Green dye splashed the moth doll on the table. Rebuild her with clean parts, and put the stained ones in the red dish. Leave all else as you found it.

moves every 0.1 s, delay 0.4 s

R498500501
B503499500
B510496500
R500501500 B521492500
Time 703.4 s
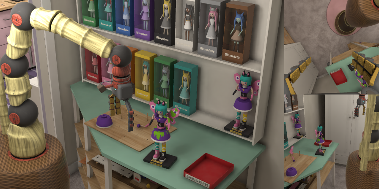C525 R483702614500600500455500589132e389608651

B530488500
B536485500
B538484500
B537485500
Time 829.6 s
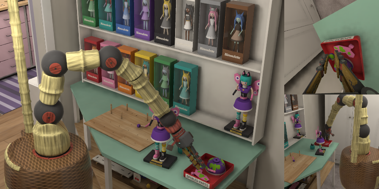C525 R573797674557579479457551575020e467662675

R501509499500500500510
R500505499500500500509
hold
hold
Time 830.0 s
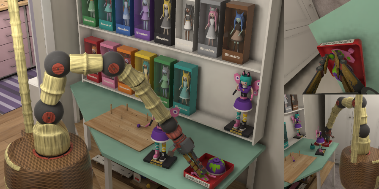C525 R574803673558579479457551575020e469668674

hold
hold
hold
hold
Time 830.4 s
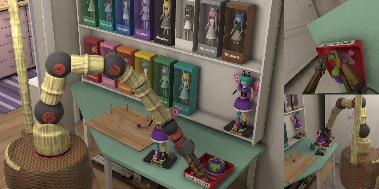C525 R574804673558579479457551575029e470669674

hold
hold
R498501501
hold
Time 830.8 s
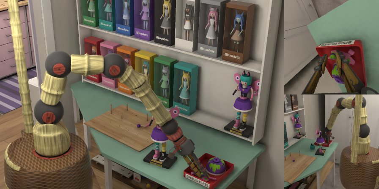C525 R574804673558579479457551575029e470669674

hold
hold
R495495501
R491489503
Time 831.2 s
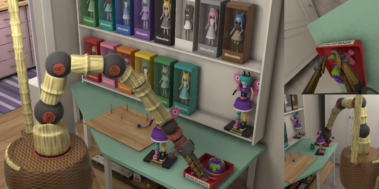C525 R574804673558579479457551575029e470669675

R489481506
R491479510501501502487
R502480515503502504500
R514483520504503506500
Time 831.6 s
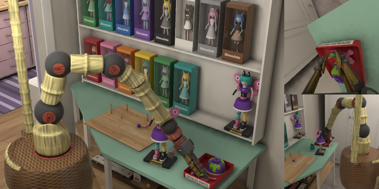C525 R572801674558579479457551575029e468667675

R522486523505503508500
R524487526505504508500
R522488529505504508500
R519487531506504508500
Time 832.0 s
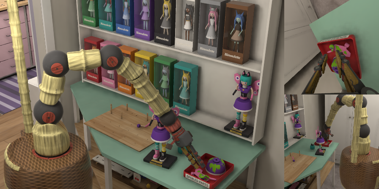C525 R574793681552583481457545578024e470658677

R517486533506504508500
R513488535506505509500
R509490538506505508500
R505491540506505508500
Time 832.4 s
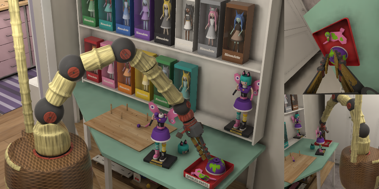C525 R583788692541590485456534583016e482653683

R499493539505506507500
R494495539504506506500
R490497538504505505500
R487497538504505505500
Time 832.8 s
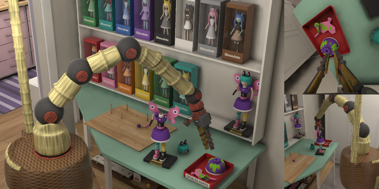C525 R587784708529595489459522588016e486656688

R483499536503505505500
R480501534503505504500
R477503533503505503500
R477502531503504503500
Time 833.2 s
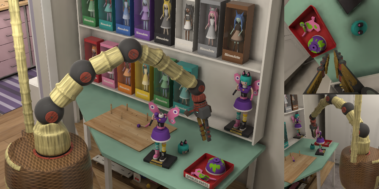C525 R584782722522597492464516592016e486659695

R475503531502504503500
R474505529502504502500
R472505529501504502500
R472505528501504502500
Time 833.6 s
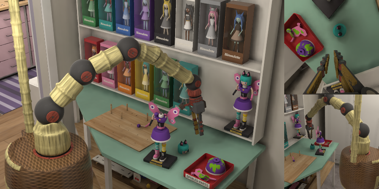C525 R575783736516598494470511595016e484659701

R472504528502504502500
R472505528502504502500
R473504528502504502500
R473505528501504502500
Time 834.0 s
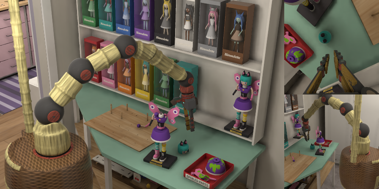C525 R565784749513599494475509596016e480658708

R473505528501504502500
R472505528502504502500
R472504528502504502500
R472504528502504502500
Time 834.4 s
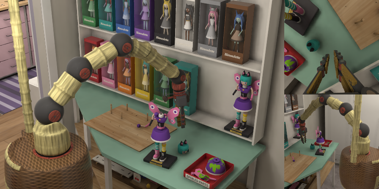C525 R554786761511599496480506598016e475658714

R473505527501504502500
R473505528501504502500
R473505528501504502500
R473504528502504502500
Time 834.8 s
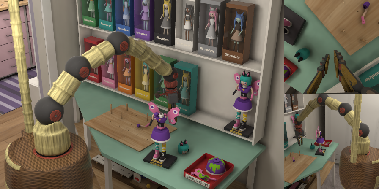C525 R541788775508600497487504599016e471659720

R472504528502504502500
R472504528501504502500
R472505528501504503500
R473505528501504502500
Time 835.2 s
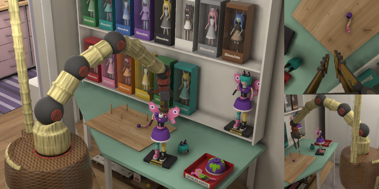C525 R530790787505600498492503600016e466661727

R474504527502504502500
R475504525502503502500
R481503518501502502500
R488502511501502501500
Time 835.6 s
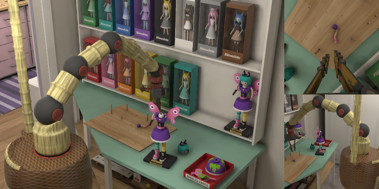C525 R521792797502600498497502600016e462663733

R495500505
hold
R500500499500500500500
hold
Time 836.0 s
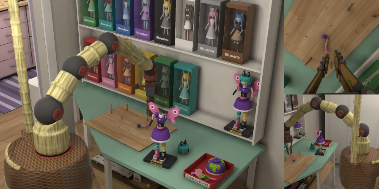C525 R512793806500600499501501600016e459665737

R499500499
hold
hold
R500500497
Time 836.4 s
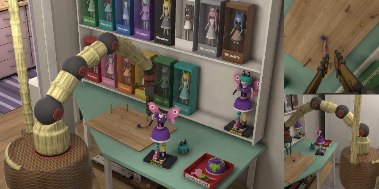C525 R512793806500600499501501600016e459666738

hold
hold
hold
R499506499
R499513498
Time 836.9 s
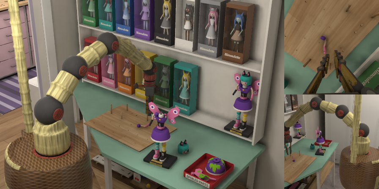C525 R512793806500600499501501600016e459665737

R499521498
R500524499
R499524498
R499521496
R499514493
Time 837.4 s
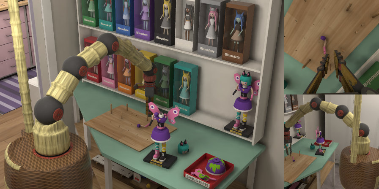C525 R512798806500600499501501600016e460668738

R499509489
R499506487
R499506488
R499503491
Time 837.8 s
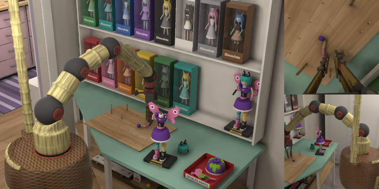C525 R512806806500600499501501600016e461673740

R499498494
R499487498
R497479500499500500513
R490476501497499499500
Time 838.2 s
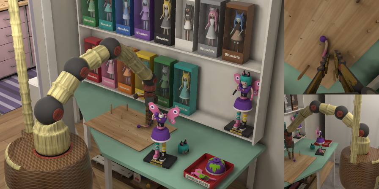C525 R512808801500600500501500600016e462672738

R482481498494499499500
R475485497492498498500
R473488495491498498500
R471489495491498498500
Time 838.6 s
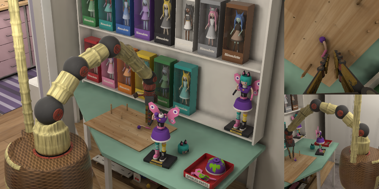C525 R511801801500600498501502600016e459667737

R473490495491499498500
R479491495493499498500
R484495495495499499500
R492497497497499500500
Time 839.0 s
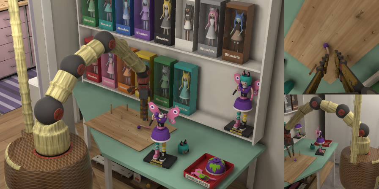C525 R502797800503599488499512599027e452663740

hold
hold
hold
hold
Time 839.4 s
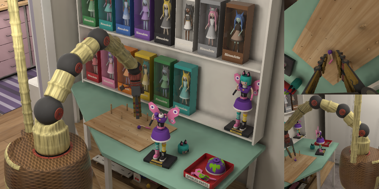C525 R494793799506598479498521598029e447661742

hold
R500506496500498500500
R501513493500496500500
R501521490500496500500
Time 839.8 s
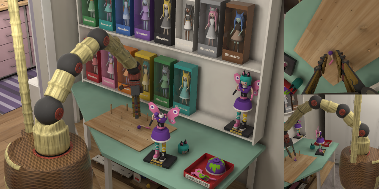C525 R493793799505598479497522598029e447662742

R502525490500496500500
R502526491500497500500
R501522493
R500516495
R500512496
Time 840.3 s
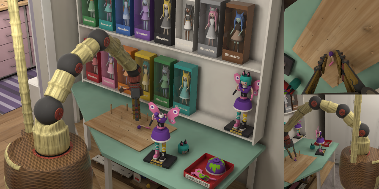C525 R494799796506597479493522597029e449665743

R500506497
hold
hold
R499500499500500500483
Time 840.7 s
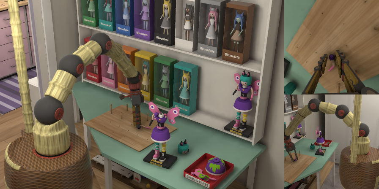C525 R495807794507597478491522597029e450669744

hold
hold
R500500499
hold
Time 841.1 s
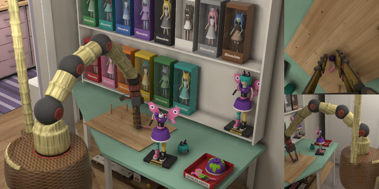C525 R495808794507597479491522597029e450669744

hold
hold
hold
hold
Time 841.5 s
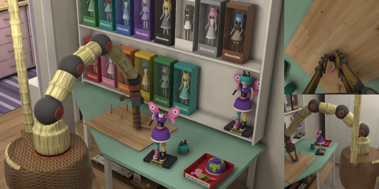C525 R495808794507597478491522597021e450669744

hold
hold
hold
R500494499
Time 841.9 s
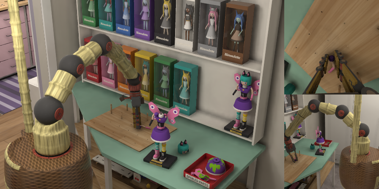C525 R495808794507597478491522597020e450669744

R500486499
R500477499
R499473498
R499471497501500500500
R498471494501501501500
R498471489502502501500
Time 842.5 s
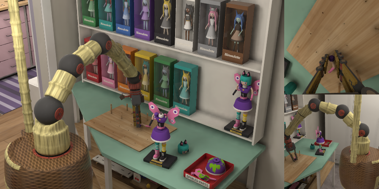C525 R495802794507597479491522597020e449666742

R498470483502504502500
R497468473504506504500
R495466463507508506500
R493465457508509507500
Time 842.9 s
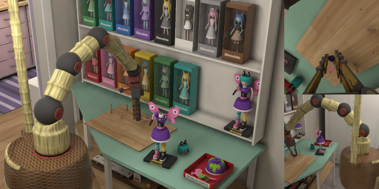C525 R494790791506598481492519598020e447656737

R493465455508509507500
R493466455507509507500
R493467455506510508500
R493466455506510508500
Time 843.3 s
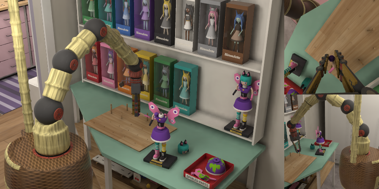C525 R492778779498599489501511599020e446641723

R494466455506509508500
R495466455506509509500
R496466455506510510500
R500467454506510510500
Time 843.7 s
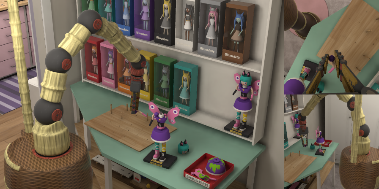C525 R489762759487599502515500599020e442628704

R504468454506510511500
R510469455506511512500
R516471457506512513500
R523475459506511514500
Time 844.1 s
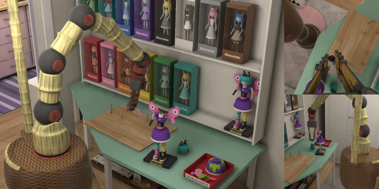C525 R488748741475596514529493595020e437619687

R530480462506511514500
R537484467506511515500
R543488471506511515500
R548493475505510515500
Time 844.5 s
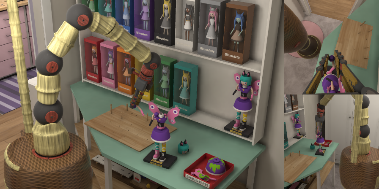C525 R495737724462588528545491589020e439617676

R551497479504509514500
R551501485504508513500
R549504490504507512500
R539508494503505509500
